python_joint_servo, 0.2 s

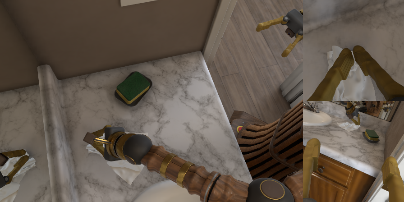R joints 113 45 43 146 133 -43 -49, 351 -9 141, 45 89 -8, 89 -45 -1, 100. L joints 105 55 51 64 102 25 47, 672 513 32, 71 3 -70, 45 -79 42, 2. Torso joints 344. Camera 422 655 841, 19 -38 -91, -86 -50 3
right.servo_j([1.968, 0.778, 0.757, 2.549, 2.320, -0.745, -0.853])
right.gripper.move(0.100)
left.servo_j([1.830, 0.968, 0.898, 1.117, 1.785, 0.433, 0.814])
left.gripper.move(0.002)
torso.move(0.344)

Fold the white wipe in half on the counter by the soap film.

left.servo_j([1.783, 0.992, 0.974, 1.121, 1.819, 0.400, 0.556])
left.gripper.move(0.006)
